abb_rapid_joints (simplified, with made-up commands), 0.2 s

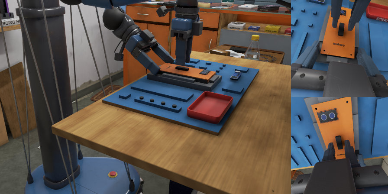R joints -29 15 86 0 -102 29, 473 2 73, 0 0 -100, 0 -100 0, 26. L joints -56 -14 97 -53 -58 76, 408 0 45, 82 0 -57, 0 -100 0, 94. Torso joints 845. Base. Camera 771 -738 296, -45 79 -40, 86 50 2
T_ROB_R: MoveAbsJ [-28.9,15.5,85.8,0.1,-101.5,28.8], v10, fine, tool0;
T_ROB_R: g_MoveTo 26.4;
T_ROB_L: MoveAbsJ [-56.1,-13.8,96.7,-53.5,-58.4,75.7], v10, fine, tool0;
T_ROB_L: g_MoveTo 94.0;
Set_torso [845.1];
Set_base [0.0,0.0,0.0];

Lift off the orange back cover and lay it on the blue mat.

T_ROB_R: MoveAbsJ [-28.8,15.6,85.8,0.1,-101.6,28.7], v10, fine, tool0;
T_ROB_L: MoveAbsJ [-55.7,-13.7,96.3,-52.8,-58.3,75.1], v20, fine, tool0;
T_ROB_L: g_MoveTo 74.0;
